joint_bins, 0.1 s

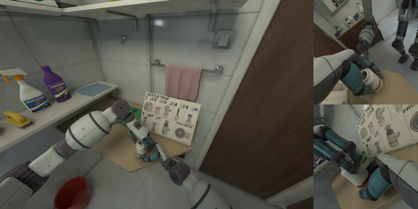R joints 33 25 -44 109 -142 22 -115, 573 151 26, -3 95 -31, 100 3 0, 58, tips 22 19 153, 31 97 155, 6 98 154. L joints 59 44 -35 112 89 -91 -59, 571 154 114, 3 0 -100, 30 95 1, 55, tips 22 -18 153, 34 -93 154, 8 -94 154. Torso joints 463. Base. Camera 211 12 660, 81 11 -57, 14 -99 0

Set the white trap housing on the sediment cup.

128 128 128 128 128 128 128 93 128 128 128 128 128 128 128 128 128 137 122 119 120 133 108 99 86 128 128 128 128 128 128 128 128 128 128 128 128 128
